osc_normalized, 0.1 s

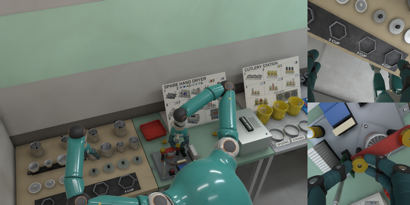R 333 -159 976, 1 -1 -100, 79 62 0, 18, tips 0 -18 145, 12 16 147, -12 17 147. L 485 328 1085, 0 0 -100, 0 -100 0, 126, tips 0 75 145, 12 -74 147, -12 -74 147. Base. Camera -430 704 2346, 55 -49 -68, -67 -74 -1

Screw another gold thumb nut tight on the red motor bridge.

[-0.002, 0.001, 0.002, 0.000, 0.000, -0.327, 0.96, 0.000, 0.000, 0.000, 0.000, 0.000, 0.000, 0.000, 0.000, 0.000, 0.000, 0.000, 0.000, 0.000, 0.000, 0.000, -1.00, 0.000, 0.000, 0.000, 0.000, 0.000, 0.000, 0.000, 0.000, 0.000, 0.000, 0.000, 0.000]
